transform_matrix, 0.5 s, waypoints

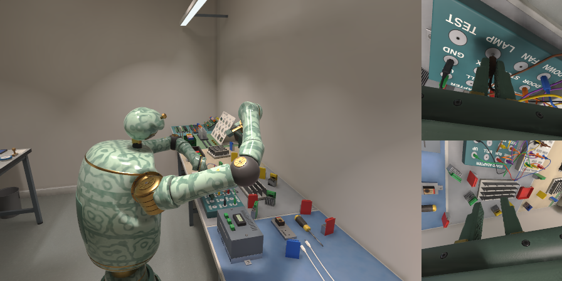R 536 -134 386, 22 47 -86, -23 88 42, 27. L 477 58 75, 33 0 -94, 0 100 0, 10. Base. Camera -97 -980 730, 46 84 -28, 87 -49 -1
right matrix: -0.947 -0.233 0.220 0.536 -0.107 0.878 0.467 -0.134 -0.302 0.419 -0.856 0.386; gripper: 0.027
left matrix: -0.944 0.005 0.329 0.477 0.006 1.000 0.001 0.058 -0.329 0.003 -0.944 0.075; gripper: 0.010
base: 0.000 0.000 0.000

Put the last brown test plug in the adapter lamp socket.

left matrix: -0.947 0.005 0.322 0.478 0.006 1.000 0.003 0.057 -0.322 0.005 -0.947 0.054; gripper: 0.000
